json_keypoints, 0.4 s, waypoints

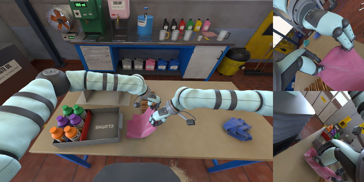R 321 -101 1023, -1 0 -100, -8 100 0, 0, tips 16 37 102, 18 50 105, 5 48 105. L 415 -93 1023, 0 0 -100, -7 100 0, 0, tips 15 -35 103, 18 -48 106, 1 -45 105. Base. Head 0 45. Camera 86 -1 1504, 69 0 -72, 0 -100 0
{"right": {"points": [321.7, -100.1, 1142.8, 321.8, -110.5, 1022.8, 320.2, -90.5, 1022.8], "thumb": [15.7, 36.8, 101.7], "index": [18.3, 50.5, 105.2], "middle": [4.5, 48.0, 104.6]}, "left": {"points": [414.8, -92.8, 1142.5, 414.0, -83.2, 1022.5, 415.5, -103.1, 1022.5], "thumb": [14.9, -34.7, 103.2], "index": [18.4, -48.1, 105.8], "middle": [0.8, -44.6, 104.7]}, "base": [0.0, 0.0, 0.000], "head": [0.001, 0.785]}

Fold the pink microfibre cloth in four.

{"right": {"points": [321.4, -98.7, 1145.1, 321.5, -109.0, 1025.2, 319.8, -89.1, 1025.1], "thumb": [17.7, 64.6, 84.5], "index": [16.6, 26.1, 92.8], "middle": [4.3, 37.2, 98.6]}, "left": {"points": [415.9, -91.5, 1145.6, 415.0, -81.7, 1025.6, 416.5, -101.6, 1025.6], "thumb": [18.3, -66.7, 83.8], "index": [15.2, -21.3, 90.8], "middle": [4.6, -33.0, 98.4]}, "base": [0.0, -0.1, 0.000]}
